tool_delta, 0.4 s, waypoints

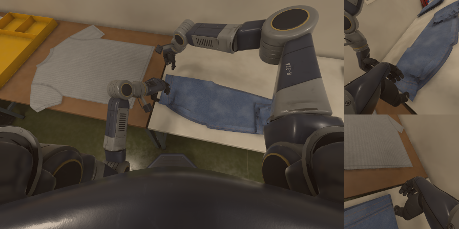R -9 537 530, 7 99 -12, -51 14 85, 36, tips 15 22 124, 21 72 125, 4 74 125, -12 76 122, -28 77 109. L -49 551 343, 15 98 13, -75 20 -63, 40, tips 15 -20 124, 21 -75 125, 4 -75 125, -12 -76 121, -27 -77 109. Base. Head 0 66. Camera 1458, 0 91 40, 100 0 0

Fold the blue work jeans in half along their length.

R505519574503501505505t500497500i501503500m500502500r500500500l500500500 L500511562501499496501t500501500i500500500m500501500r500500500l500500500
